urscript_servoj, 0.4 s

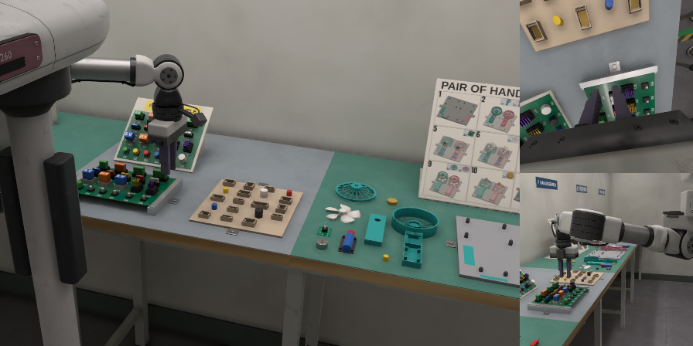R joints -45 102 89 110 78 87 28, 699 -83 875, -1 1 -100, -100 4 1, 22. Torso joints 558. Camera -449 -550 1427, 89 19 -41, 23 -97 5
servoj([-0.7869, 1.7752, 1.5603, 1.9114, 1.3669, 1.5230, 0.4951])
rq_move(205)
set_torso([0.558])

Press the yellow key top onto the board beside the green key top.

servoj([-0.5272, 1.7664, 1.6001, 1.7095, 1.3757, 1.5207, 0.4416])
